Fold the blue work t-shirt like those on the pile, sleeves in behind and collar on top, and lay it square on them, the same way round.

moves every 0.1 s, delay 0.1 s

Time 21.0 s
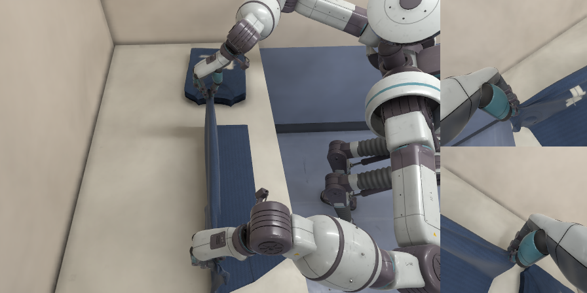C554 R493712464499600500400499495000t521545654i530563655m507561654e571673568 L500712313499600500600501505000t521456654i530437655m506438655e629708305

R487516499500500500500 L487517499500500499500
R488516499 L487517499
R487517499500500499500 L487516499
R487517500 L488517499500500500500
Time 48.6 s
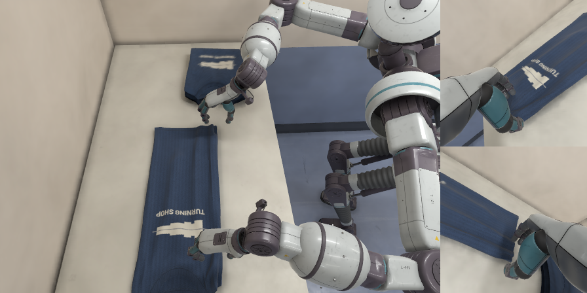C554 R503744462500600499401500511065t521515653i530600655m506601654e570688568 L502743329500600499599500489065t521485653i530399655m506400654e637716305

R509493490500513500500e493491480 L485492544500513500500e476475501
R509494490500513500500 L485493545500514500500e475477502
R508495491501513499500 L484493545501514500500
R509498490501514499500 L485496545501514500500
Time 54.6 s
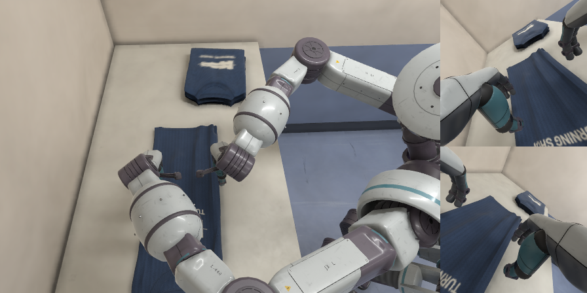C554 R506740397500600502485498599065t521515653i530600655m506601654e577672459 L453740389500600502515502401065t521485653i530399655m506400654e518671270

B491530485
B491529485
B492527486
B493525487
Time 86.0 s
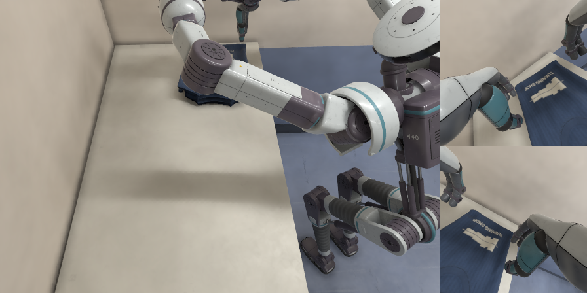C554 R528703547500599486504514599053t521521653i530595655m506595655e639644553 L473703549500599486496486401055t521479653i530404654m506404655e496648421

R500495484499500500500t500488500i500511500m500511500e499493495 L498494485499500500500t500512500i500489500m500489500
R500493479t500488500i500511500m500511500 L498492480t500512500i500489500m500489500
R500492476499500500500t500488500i500511500m500511500 L498491476t500512500i500489500m500489500
R500491474t500489500i500511500m500511500 L497490475499500500500t500511500i500489500m500489500
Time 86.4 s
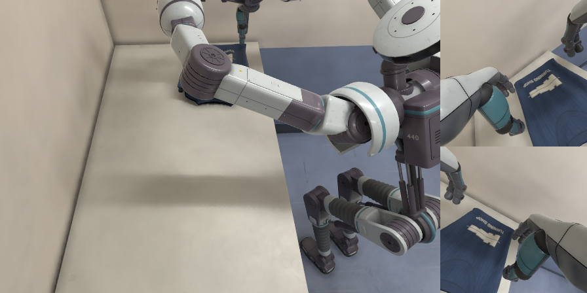C554 R528701540499599485504515599081t521508653i530609655m506608655e638641551 L472701542500599485496485401082t521493653i530391654m506391655e495648416

R500491473499500500500t500489500i500511500m500511500 L497492473t500511500i500490500m500489500
R499491473t500489500i500511500m500511500e493492490 L497492474499500500500t500511500i500493501m500489500
R500492474499500500500t500489499i500510499m500511500e493492490 L497492473t500511499i500489500m500489500
R500493473t500492498i500508498m500510499e493493490 L497492473498500500500t500508499i500491499m500491500
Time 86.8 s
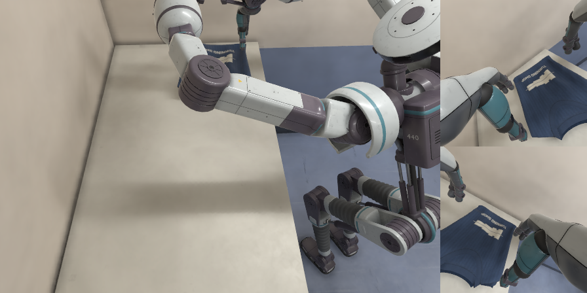C554 R528697530499599485504515599106t521495654i530622655m506621655e636639548 L471697532499599485496485401107t521506653i530379654m506378655e495649406

R500493473498500500500e493494491 L497493473
R499493473m500503500 L497494473
R499494473 L496494473499500499500
R500495472499500499500 L496494473498500500500
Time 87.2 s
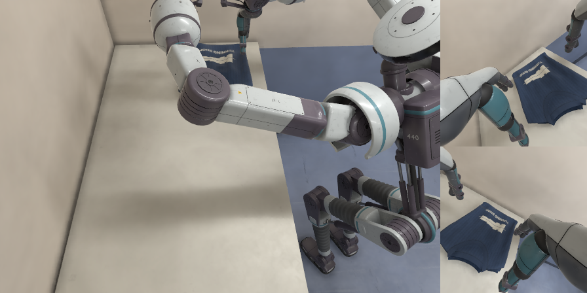C554 R528694518498599483504517598119t521487652i530626655m506630654e633636544 L470694520499599483496483401119t521514652i530370653m506370655e495652396

R500495472 L496495473498500500500
R500495472499500500500 L497495473
R500496472498500500500e493494489 L497496472
R500495472 L497495472498500500500
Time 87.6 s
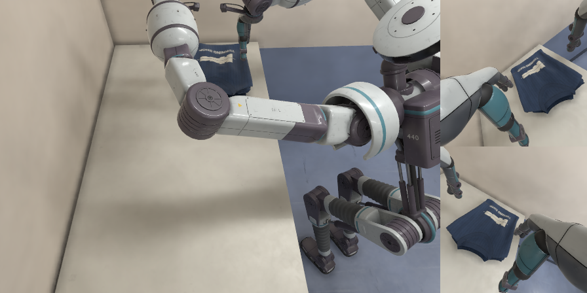C554 R528692506499598482504518598119t521487652i530626655m506631655e629634539 L468692509499598482496482402119t521514652i530370653m506370655e495656387

R500495472 L497495472
R500496473 L496496473
R500498475499500500500 L496497475
R499498477 L497498478498500499500
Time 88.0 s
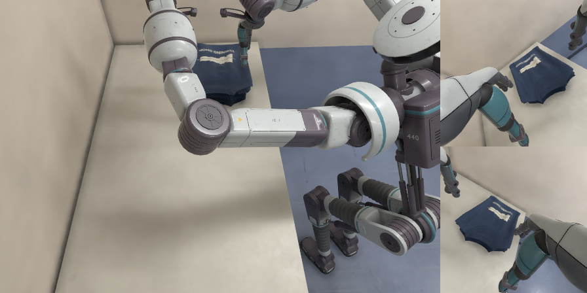C554 R528690494499598481504519598119t521487652i530626655m506631655e626632534 L466690496499598481496481402119t521514652i530370653m506370655e495661378

R500498482 L498498483
R500499487499500500500 L499499488499500500500
R500500493 L499499492
R500499497
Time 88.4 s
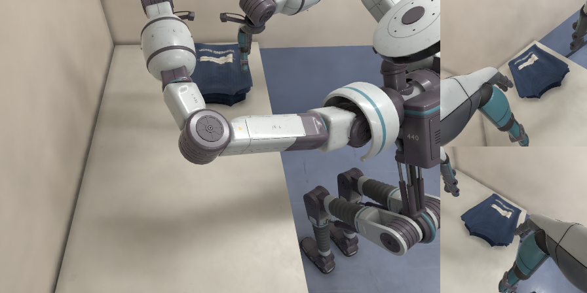C554 R527689486499598480504520598119t521487652i530626655m506631655e623632531 L465689489499598480496480402119t521514652i530370653m506370655e496665373

R500499499 L499500499
L500500500
hold
hold
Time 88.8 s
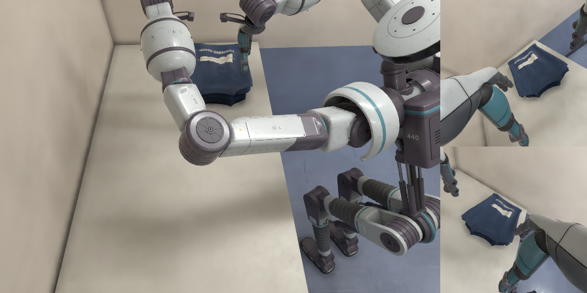C554 R527689485499598480504520598119t521487652i530626655m506631655e623632530 L465689488499598479496479402119t521514652i530370653m506370655e496666373

hold
hold
hold
hold
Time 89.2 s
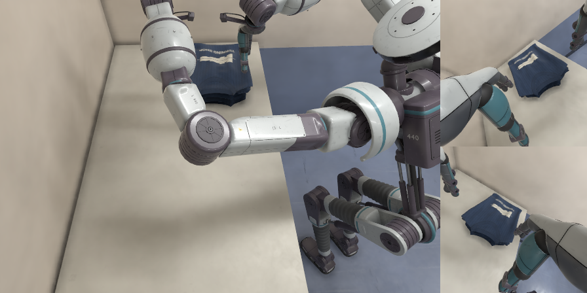C554 R527689485499598480504520598119t521487652i530626655m506631655e623632530 L465689488499598479496479402119t521514652i530370653m506370655e496666373

hold
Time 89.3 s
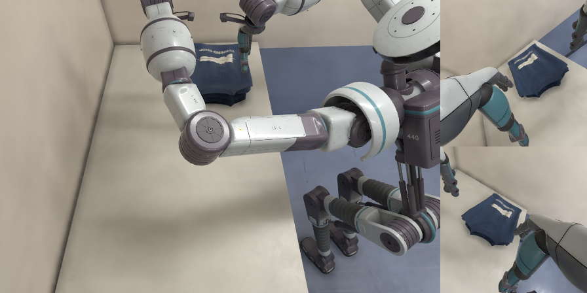C554 R527689485499598480504520598119t521487652i530626655m506631655e623632530 L465689488499598479496479402119t521514652i530370653m506370655e496666373

hold
hold
hold
hold
hold
hold
hold
hold
hold
hold
hold
hold
hold
hold
hold
hold
hold
hold
hold
hold
hold
hold
hold
hold
hold
hold
hold
hold
Ri500503499
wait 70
done
